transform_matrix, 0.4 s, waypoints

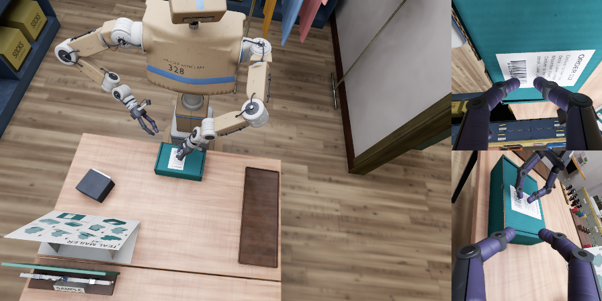R 273 -163 149, 58 70 -42, 71 -18 68, 30, tips 0 -23 146, 0 23 147. L 352 -33 98, 1 -45 -89, 100 -5 3, 17, tips 0 17 146, 0 -16 147. Base. Camera 887 85 1303, -43 9 -90, -6 99 13
right matrix: -0.398 0.711 0.580 0.273 0.695 -0.179 0.696 -0.163 0.599 0.681 -0.423 0.149; gripper: 0.030; thumb: 0.000 -0.023 0.146; index: 0.000 0.023 0.147
left matrix: 0.060 0.998 0.008 0.352 0.890 -0.050 -0.453 -0.033 -0.452 0.034 -0.891 0.098; gripper: 0.017; thumb: 0.000 0.017 0.146; index: 0.000 -0.016 0.147
base: 0.000 0.000 0.000

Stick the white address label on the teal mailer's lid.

left matrix: 0.060 0.998 0.006 0.352 0.890 -0.051 -0.453 -0.033 -0.452 0.032 -0.891 0.087; gripper: 0.016; thumb: 0.000 0.017 0.147; index: 0.000 -0.017 0.147
